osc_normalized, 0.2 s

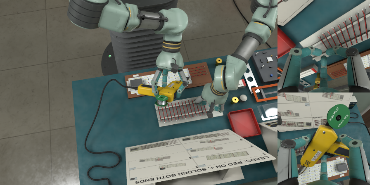R 552 14 167, 67 -19 -72, -51 -82 -26, 63, tips 0 -42 146, 33 19 146, -34 20 146. L 582 190 38, 0 -1 -100, -1 -100 1, 13, tips 0 15 133, 12 -8 133, -13 -7 133. Base. Camera 859 -129 951, -38 5 -92, 18 98 -2

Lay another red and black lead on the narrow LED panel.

[0.090, -0.059, 0.028, 0.000, 0.000, 0.000, 0.32, 0.000, 0.000, 0.000, 0.000, 0.000, 0.000, 0.000, 0.000, 0.000, 0.006, -0.010, -0.023, 0.004, -0.001, 0.007, 0.81, 0.000, 0.000, 0.000, 0.000, 0.000, 0.000, 0.000, 0.000, 0.000, 0.000, 0.000, 0.000]
